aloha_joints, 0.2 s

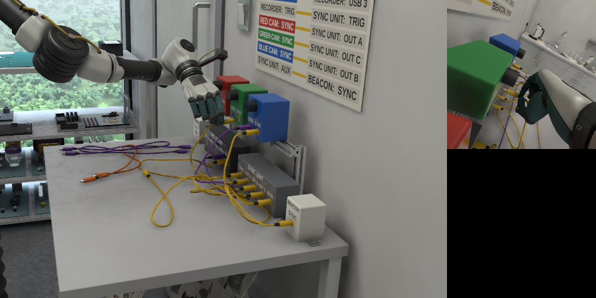R joints 5 50 67 -1 -100 126, 253 -734 149, -5 -36 -93, -74 -61 28, 0, tips 17 38 106, 19 53 109, 7 44 67, -10 42 60, -21 40 55. Torso joints 440. Base. Camera -856 -1208 494, 88 36 -31, 39 -92 3
[0.096, 0.869, 1.168, -0.023, -1.740, 2.193, 0.00, 0.017, 0.038, 0.106, 0.019, 0.053, 0.109, 0.007, 0.044, 0.067, -0.010, 0.042, 0.060, -0.021, 0.040, 0.055, 0.440, 0.000, 0.000, 0.000]

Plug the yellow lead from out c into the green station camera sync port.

[0.121, 0.859, 1.140, -0.043, -1.727, 2.180, 0.00, 0.018, 0.042, 0.104, 0.020, 0.049, 0.106, 0.007, 0.044, 0.067, -0.010, 0.042, 0.061, -0.021, 0.040, 0.055, 0.440, 0.000, 0.000, 0.000]
